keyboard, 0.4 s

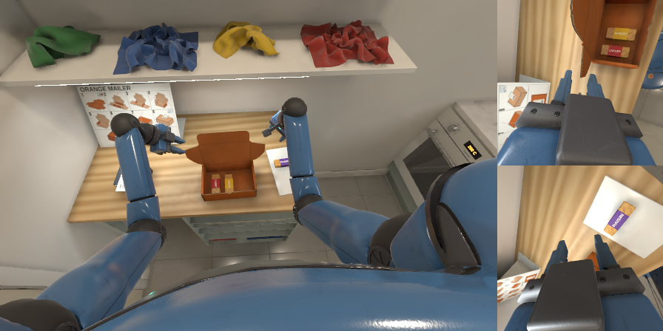R 122 663 571, -11 93 35, 70 32 -64, 54. L -264 629 474, 41 86 31, 9 30 -95, 32. Base. Camera 854, 0 85 53, 100 0 0

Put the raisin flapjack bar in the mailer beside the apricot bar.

R> d29 f65 s26 k13 e21 j1
